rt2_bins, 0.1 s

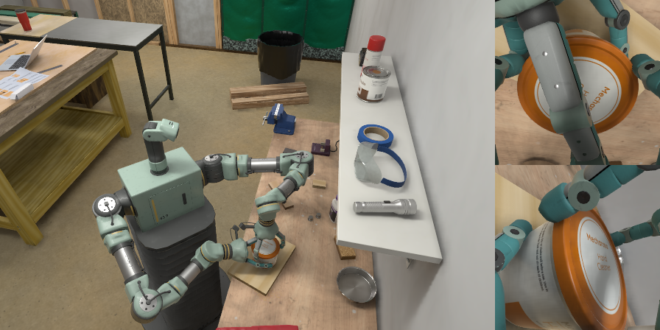R 369 264 85, 27 93 -25, 87 -12 49, 122, tips 0 -57 153, 71 41 147, -55 40 150. L 374 259 112, 0 0 -100, -100 9 0, 109, tips 0 62 147, 54 -30 146, -56 -31 147. Camera 995 -237 1213, -63 42 -65, 54 84 1

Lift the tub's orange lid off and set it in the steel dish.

0 128 127 127 128 128 128 63 128 128 128 128 128 128 128 128 128 128 128 130 128 128 128 86 128 128 128 128 128 128 128 128 128
